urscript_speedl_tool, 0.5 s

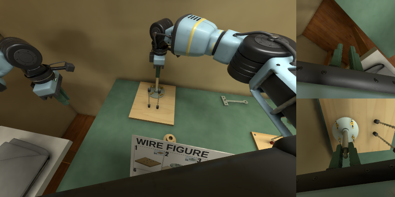R 51 380 464, 0 100 0, -9 0 -100, 15. L -348 370 281, 0 100 -1, 34 -1 -94, 17. Base. Head -10 52. Camera 531, 0 79 62, 100 0 0

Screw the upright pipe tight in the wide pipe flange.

speedl(in_tool([-0.002, -0.002, -0.004, 0.02, -0.02, 0.02]), a=5) # right
rq_move(254) # right
speedl(in_tool([0.000, 0.000, 0.000, 0.00, 0.00, 0.00]), a=5) # left
rq_move(216) # left
set_base([0.000, 0.000, 0.000])
set_head([0.00, 0.00])
